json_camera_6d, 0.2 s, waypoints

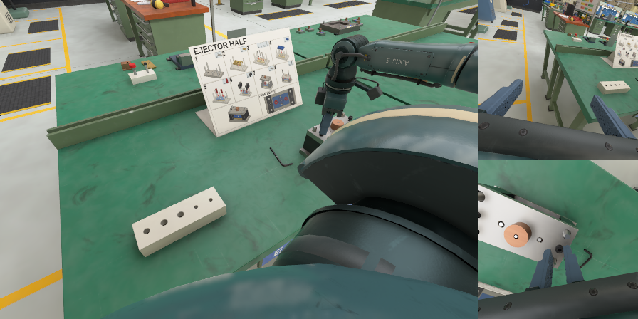R 247 -93 631, 0 71 71, -31 67 -67, 18. L -450 297 34, -19 -43 88, 98 -14 14, 110. Base. Head -46 45. Camera 498, 0 -71 -71
{"right": {"position": [0.247, -0.093, 0.631], "rotation": [0.949, 0.225, -0.221, -0.315, 0.671, -0.672], "gripper": 0.018}, "left": {"position": [-0.450, 0.297, 0.034], "rotation": [-0.063, -0.889, -0.453, 0.980, -0.142, 0.142], "gripper": 0.110}, "base": [0.000, 0.000, 0.000], "head": [-0.797, 0.787]}

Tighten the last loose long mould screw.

{"right": {"position": [0.260, -0.124, 0.611], "rotation": [0.968, 0.179, -0.176, -0.251, 0.684, -0.685], "gripper": 0.018}, "left": {"position": [-0.450, 0.298, 0.034], "rotation": [-0.063, -0.889, -0.453, 0.980, -0.142, 0.142], "gripper": 0.110}, "base": [0.000, 0.000, 0.000], "head": [-0.797, 0.787]}
